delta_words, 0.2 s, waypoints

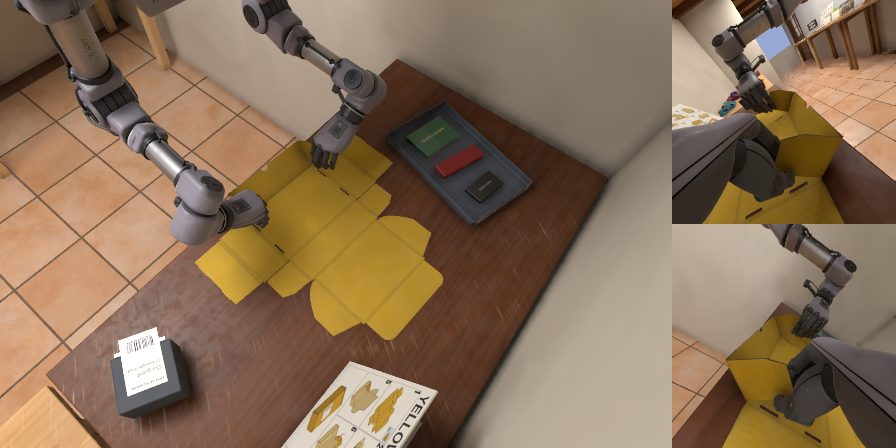R -168 913 523, 7 98 17, 70 -17 70, 3, tips 14 39 123, 21 57 126, 5 58 125, -11 50 121, -29 51 109. L 0 914 703, -17 98 -8, 65 17 74, 3, tips 15 -39 123, 21 -56 126, 5 -57 126, -11 -49 121, -29 -51 110. Base. Camera 1769, 4 87 48, 100 -5 0

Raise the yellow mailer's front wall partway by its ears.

R right 10 up 2 near 9 tipaway 0 open 20t501486501i501511499m500510500r499512500l497513501 L right 10 up 1 near 9 tipaway 0 open 20t500514500i501489499m500491499r499488500l497487500
